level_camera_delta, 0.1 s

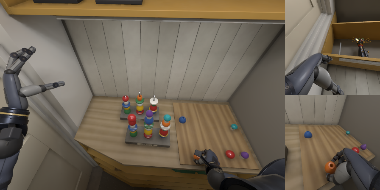R 304 742 229, -24 93 29, 76 0 65, 23, tips 15 20 124, 15 71 125, 7 43 70, -10 41 62, -21 39 55. L -293 234 327, 49 3 87, 48 82 -30, 96, tips 15 12 123, 21 -106 124, 4 -106 125, -13 -107 122, -28 -104 102. Camera 788, 0 73 68, 100 0 0

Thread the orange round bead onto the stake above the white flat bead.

R489469521500495500485t501518496i502483496m500500497r500500497l501499499 L500500500500500500500
